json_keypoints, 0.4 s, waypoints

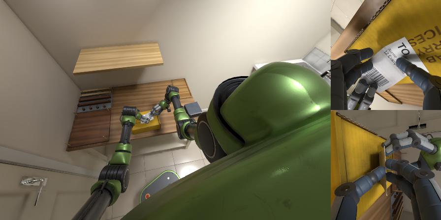R 536 -264 122, 3 94 -34, 9 34 94, 0, tips 0 -8 145, 12 7 147, -12 5 146. L 543 -194 103, -18 -46 -87, 91 25 -32, 35, tips 0 25 144, 12 -28 146, -12 -28 147. Base. Head -37 56. Camera 88 -43 919, 44 -34 -83, -61 -79 0
{"right": {"points": [532.4, -377.0, 163.0, 534.8, -267.8, 112.5, 536.5, -261.0, 131.2], "thumb": [0.0, -8.0, 144.8], "index": [11.5, 7.3, 147.0], "middle": [-11.5, 4.7, 146.4]}, "left": {"points": [564.2, -139.0, 207.2, 568.2, -187.1, 93.9, 517.7, -201.2, 111.6], "thumb": [0.0, 24.7, 144.0], "index": [11.5, -27.7, 146.5], "middle": [-11.5, -27.7, 146.6]}, "base": [0.0, 0.0, 0.000], "head": [-0.652, 0.982]}

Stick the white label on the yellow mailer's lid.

{"right": {"points": [532.4, -377.7, 164.1, 534.3, -269.7, 109.9, 536.8, -260.2, 136.1], "thumb": [0.0, -15.8, 144.8], "index": [11.5, 14.5, 147.1], "middle": [-11.5, 12.5, 146.5]}, "left": {"points": [562.8, -140.1, 195.4, 571.3, -186.4, 79.5, 507.4, -204.0, 103.3], "thumb": [0.0, 40.4, 147.9], "index": [11.5, -27.3, 146.4], "middle": [-11.5, -27.4, 146.6]}, "base": [0.1, 0.0, 0.000]}
